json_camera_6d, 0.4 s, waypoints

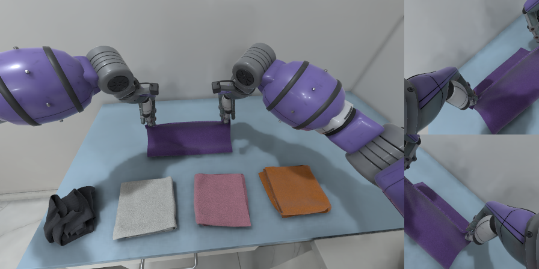R 76 -53 557, 3 77 64, -23 -61 76, 0, tips 17 38 125, 22 51 126, 5 50 127, -12 47 122. L -161 -40 540, -1 77 63, -5 63 -77, 0, tips 13 -41 124, 21 -45 124, 5 -51 127, -12 -47 122. Base. Head -6 46. Camera 1277, 0 -70 -72
{"right": {"position": [0.076, -0.053, 0.557], "rotation": [-0.973, 0.171, -0.154, -0.228, -0.613, 0.756], "gripper": 0.000, "thumb": [0.017, 0.038, 0.125], "index": [0.022, 0.051, 0.126], "middle": [0.005, 0.050, 0.127], "ring": [-0.012, 0.047, 0.122]}, "left": {"position": [-0.161, -0.040, 0.540], "rotation": [0.999, 0.038, -0.038, -0.054, 0.633, -0.772], "gripper": 0.000, "thumb": [0.013, -0.041, 0.124], "index": [0.021, -0.045, 0.124], "middle": [0.005, -0.051, 0.127], "ring": [-0.012, -0.047, 0.122]}, "base": [0.000, 0.000, 0.000], "head": [-0.098, 0.801]}

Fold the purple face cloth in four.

{"right": {"position": [0.076, -0.054, 0.592], "rotation": [-0.973, 0.171, -0.153, -0.227, -0.613, 0.756], "gripper": 0.000, "thumb": [0.019, 0.072, 0.108], "index": [0.019, 0.031, 0.116], "middle": [0.005, 0.037, 0.120], "ring": [-0.012, 0.048, 0.122]}, "left": {"position": [-0.161, -0.044, 0.579], "rotation": [0.999, 0.038, -0.036, -0.052, 0.635, -0.771], "gripper": 0.000, "thumb": [0.019, -0.073, 0.108], "index": [0.019, -0.029, 0.115], "middle": [0.005, -0.038, 0.120], "ring": [-0.012, -0.048, 0.122]}, "base": [0.000, 0.000, 0.000], "head": [-0.100, 0.801]}
